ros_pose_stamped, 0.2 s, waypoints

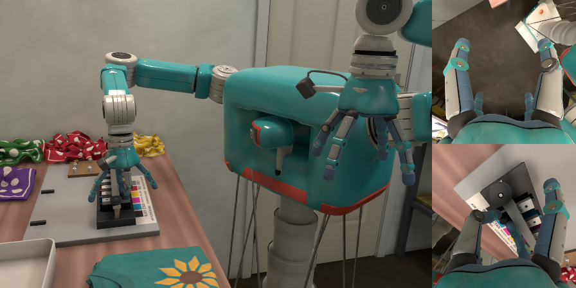R 431 -209 80, 0 1 -100, -17 -99 -1, 15, tips 0 -15 123, 80 0 120, 0 14 122, -80 0 120. L 317 333 301, 1 1 -100, 0 -100 -1, 126, tips 0 73 123, 73 0 123, 0 -73 123, -73 0 123. Base. Camera 817 598 488, -62 -73 -30, -77 64 3
right_pose: {position: {x: 0.4312, y: -0.2087, z: 0.0797}, orientation: {x: -0.996, y: 0.084, z: 0.003, w: 0.006}}
right_gripper: {position: 0.0154}
right_thumb: {thumb_x: 0.0000, thumb_y: -0.0148, thumb_z: 0.1227}
right_index: {index_x: 0.0797, index_y: 0.0000, index_z: 0.1196}
right_middle: {middle_x: 0.0000, middle_y: 0.0141, middle_z: 0.1218}
right_ring: {ring_x: -0.0804, ring_y: 0.0000, ring_z: 0.1195}
left_pose: {position: {x: 0.3166, y: 0.3327, z: 0.3009}, orientation: {x: -1.000, y: 0.001, z: -0.004, w: 0.004}}
left_gripper: {position: 0.1261}
left_thumb: {thumb_x: 0.0000, thumb_y: 0.0727, thumb_z: 0.1231}
left_index: {index_x: 0.0728, index_y: 0.0000, index_z: 0.1231}
left_middle: {middle_x: 0.0000, middle_y: -0.0728, middle_z: 0.1231}
left_ring: {ring_x: -0.0728, ring_y: 0.0000, ring_z: 0.1231}
base: {forward: 0.0000, left: 0.0000, turn_left: 0.000}

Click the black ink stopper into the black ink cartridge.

right_pose: {position: {x: 0.4310, y: -0.2087, z: 0.0813}, orientation: {x: -0.996, y: 0.084, z: 0.003, w: 0.006}}
right_gripper: {position: 0.0191}
right_thumb: {thumb_x: 0.0000, thumb_y: -0.0168, thumb_z: 0.1227}
right_index: {index_x: 0.0927, index_y: 0.0000, index_z: 0.1106}
right_middle: {middle_x: 0.0000, middle_y: 0.0157, middle_z: 0.1229}
right_ring: {ring_x: -0.0934, ring_y: 0.0000, ring_z: 0.1115}
left_pose: {position: {x: 0.3165, y: 0.3327, z: 0.3009}, orientation: {x: -1.000, y: 0.001, z: -0.004, w: 0.004}}
